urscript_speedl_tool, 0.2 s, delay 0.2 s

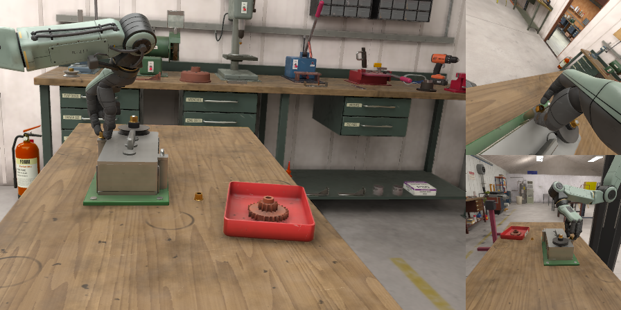R -299 258 1112, 0 100 0, -67 0 74, 13, tips 20 34 148, 21 79 150, 8 53 89, -13 49 79. Base. Camera 364, 1 26 96, 100 -6 0

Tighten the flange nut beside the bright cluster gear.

speedl(in_tool([-0.001, -0.002, 0.002, 0.01, 0.01, 0.10]), a=5)
rq_move(242)
set_thumb([-0.005, 0.032, 0.000])
set_index([0.001, -0.024, 0.000])
set_middle([0.000, 0.000, 0.000])
set_ring([0.000, 0.000, 0.000])
set_base([0.000, 0.000, 0.00])
